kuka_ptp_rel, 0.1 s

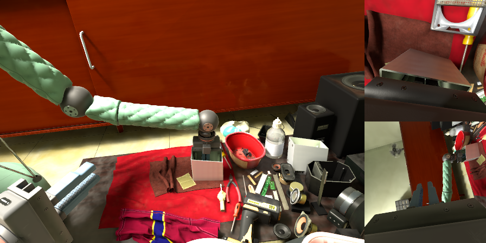R joints -9 5 15 123 89 -73 26, 590 -212 492, 51 86 0, 0 0 -100, 14. L joints 29 7 -12 52 10 -84 90, 830 274 59, -8 3 -100, 99 -9 -9, 5. Torso joints 304. Camera 756 -497 749, -1 85 -52, 99 -6 -10

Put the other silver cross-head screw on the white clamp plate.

L: PTP_REL {A1 0.09, A2 -0.07, A3 -0.02, A4 -0.31, A5 -0.04, A6 0.21, A7 0.00}
L: GRIP(0.0)
